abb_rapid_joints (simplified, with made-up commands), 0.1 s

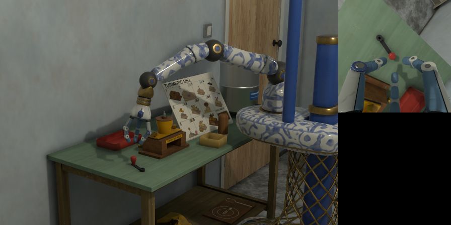R joints -48 64 21 53 -15 49 57, 414 595 110, 5 29 -96, 99 10 9, 40, tips 0 -28 147, 25 14 147, -24 14 147. Torso joints 528. Base. Camera -855 2074 750, 57 -78 -26, -80 -60 0
MoveAbsJ [-48.0,64.2,20.6,53.3,-15.2,48.7,56.5], v10, fine, tool0;
g_MoveTo 40.4;
Set_thumb [0.0,-27.9,146.5];
Set_index [24.7,14.3,147.0];
Set_middle [-24.2,14.4,146.7];
Set_torso [528.2];
Set_base [0.0,0.0,0.0];

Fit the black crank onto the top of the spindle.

MoveAbsJ [-48.2,68.4,21.3,49.7,-14.6,47.9,55.1], v200, fine, tool0;
g_MoveTo 40.7;
Set_thumb [0.0,-28.1,146.9];
Set_index [24.7,14.1,147.0];
Set_middle [-24.3,14.0,147.1];
Set_base [0.0,0.2,0.0];
